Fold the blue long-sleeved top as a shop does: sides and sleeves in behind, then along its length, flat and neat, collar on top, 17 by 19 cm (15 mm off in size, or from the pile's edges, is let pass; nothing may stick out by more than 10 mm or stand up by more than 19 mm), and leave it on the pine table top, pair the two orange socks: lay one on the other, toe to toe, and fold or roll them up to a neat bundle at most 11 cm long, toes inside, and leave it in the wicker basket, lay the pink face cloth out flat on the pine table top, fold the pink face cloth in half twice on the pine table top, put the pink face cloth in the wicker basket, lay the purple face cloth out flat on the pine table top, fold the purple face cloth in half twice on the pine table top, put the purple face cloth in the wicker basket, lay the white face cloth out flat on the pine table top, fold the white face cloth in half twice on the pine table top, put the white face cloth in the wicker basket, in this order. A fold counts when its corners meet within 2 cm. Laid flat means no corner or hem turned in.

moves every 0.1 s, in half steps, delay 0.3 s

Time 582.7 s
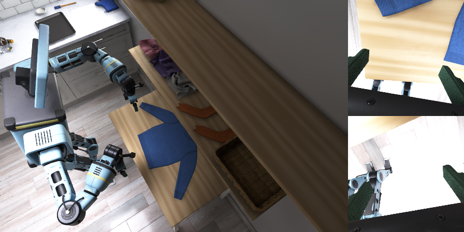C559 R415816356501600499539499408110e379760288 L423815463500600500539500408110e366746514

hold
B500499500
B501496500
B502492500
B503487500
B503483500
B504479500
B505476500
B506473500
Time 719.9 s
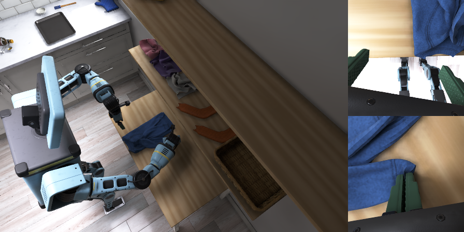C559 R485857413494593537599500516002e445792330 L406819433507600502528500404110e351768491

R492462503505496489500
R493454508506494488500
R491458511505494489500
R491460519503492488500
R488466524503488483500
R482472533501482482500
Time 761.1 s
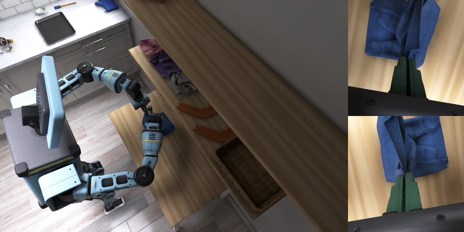C559 R461817423494594532585488552002e452773329 L446817447527594480416513448002e359761486

hold
hold
hold
hold
hold
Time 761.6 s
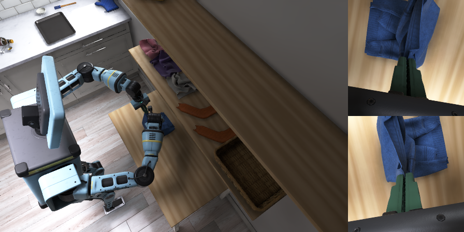C559 R461817423494594532585488552002e452773329 L446817447527594480416513448002e359761486

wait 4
R515504511509500489500 L515502511507500490500
R531506519515500477500 L531506519515500477500
R536510523516500474500 L536510523517500473500
R538512525516500474500e500504493 L538512525516500474500
R540514525516500474500 L540514525516500474500
R540516525515500477500 L540516525514500475500
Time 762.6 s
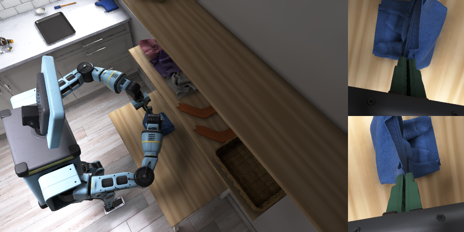C559 R464818425502593538583478551002e452774328 L449818449534593485417523449002e358761487

R542524527513500481500 L542522527511500482500
R544526527509502486500 L543526528508500487500
R546530529508500487500 L544530530508500487500e517516483
R546534529508500487500 L544534530508500487500
R540534525506500488500 L540534525507500490500
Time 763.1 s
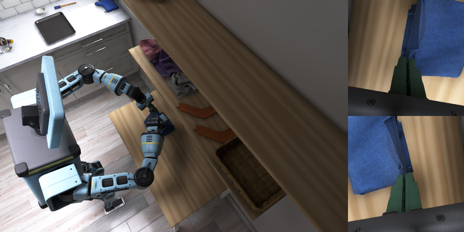C559 R475823432521584550575453546002e451777329 L460822456554584497425547454002e359765486

R536536523506500491500 L536536523506500491500
R535538521 L534536522
R533538521 L531538522
R527536517 L527536517
R522538513 L523536515
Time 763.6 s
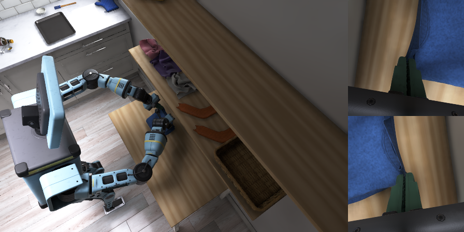C559 R487832439530578555570443543002e448781336 L472832464562578502430557457002e364771480

R517534510500502500500 L517536510500500500500
R513532508498502501500 L513532508500500503500
R510532507497500502500 L510530507498500504500
R508530507498500504500 L509528506498500504500
R508528504498500504500 L508530504498500504500
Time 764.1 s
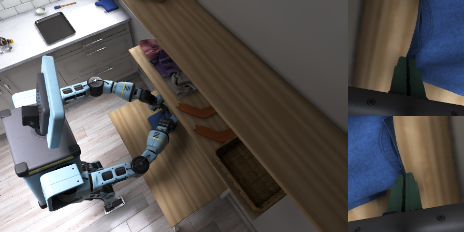C559 R494842444530578555570443543002e443785346 L479842468563578502430557457002e370778470

R507528502498500504500 L508528504498500504500
R505526504498502504500 L505524504498500504500
R501524502497502502500 L501522502
R500512500 L498514501498500501500
R500504500
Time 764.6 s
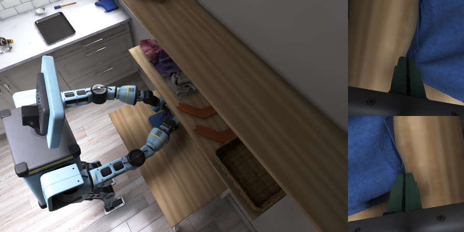C559 R496850445527580553572447544002e436786357 L481850470559580500428553456002e376782459

hold
hold
L500502500
hold
hold
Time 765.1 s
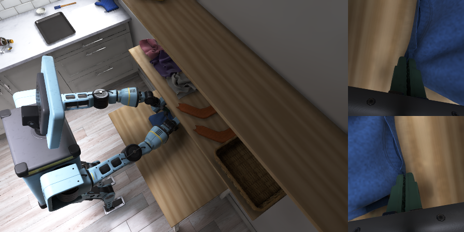C559 R496853445526581552573448544002e432785363 L481853470558581499427552455002e378783453

R503500500
hold
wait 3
R496500498 L496500498 B502500500
R492500496 L492500496 B505500500
R490502493 L491502494500500500500 B507500500
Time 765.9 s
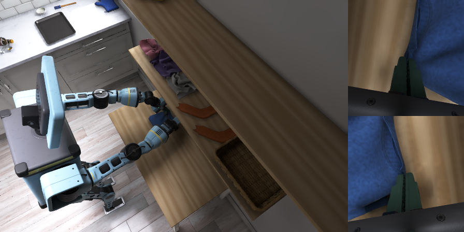C559 R497853445526581552573448544002e432784364 L481853470558581499427552455002e378783453

R487502492 L489504491 B508500500
R485502489 L483502490 B509500500
R483500490 L481500491 B510500500
R484500492 L484502492e487490527 B510500500
R486502491e514498475 L486502491e491490521 B509500500
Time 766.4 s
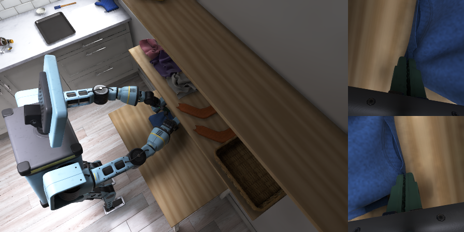C559 R497853445526581552573448544002e439787357 L481853470558581499427552455002e376784462

R487500492e512498479 L487500492e490496517 B507500500
R491498494 L490502493 B505500500
R492500496 L494502495 B504500500
L497500500
hold
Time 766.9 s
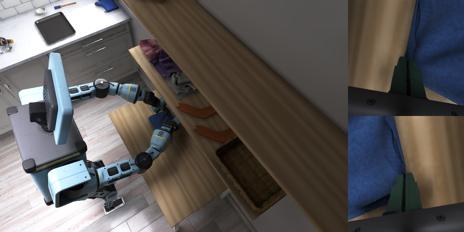C559 R497853446526581552573448544002e447788352 L481853470558581499427552455002e376782472

hold
hold
hold
hold
L500500500
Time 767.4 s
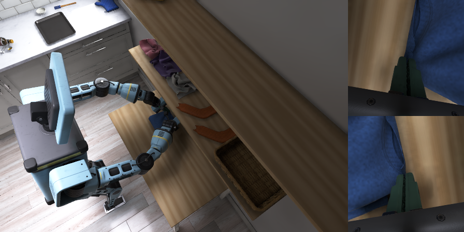C559 R497853445526581552573448544002e448789351 L481853470558581499427552455002e376782474

R500500500500500500510 L500500500500500500510
R500500500498500501505 L501502502500500500505
R500500503498500501503 L501502502498500501500
L501500502500500503500
R501500502500498503506 L504500502500500503507
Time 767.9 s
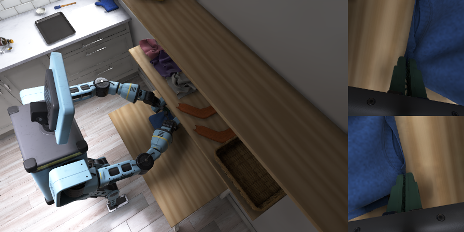C559 R497853446526581552573448544006e448789351 L481853470558581499427552455011e376782474

R504500502 L505500504
R505500504 L505502504
R505500504 L505500504
R508498504 L508498504
R510498507 L512498506
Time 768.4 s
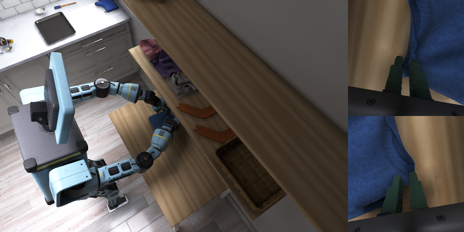C559 R497853446524582551574450545012e448788353 L482853471557582498426550455012e377782472

R513500508500500500503 L514500509500500500503
R516502508 L515500511
R517500510 L517500510
R515500511 L516498508
R513498508 L512496506
